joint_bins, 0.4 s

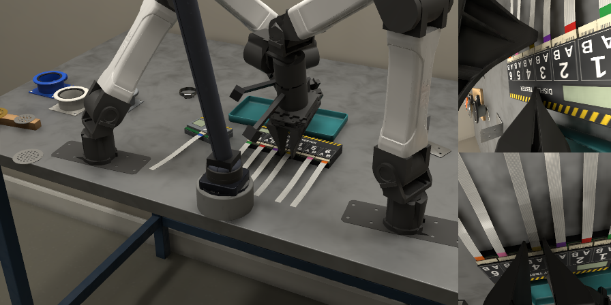R joints 65 2 124 49 104 71, 173 -55 25, 25 -2 -97, 11 99 0, 20. L joints 40 37 96 43 32 5, 245 -48 28, -52 -67 -53, 32 42 -85, 0. Camera -841 -388 647, 79 35 -50, 40 -92 -2

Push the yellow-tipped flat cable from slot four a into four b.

128 130 128 125 130 128 68 128 128 128 128 128 128 0
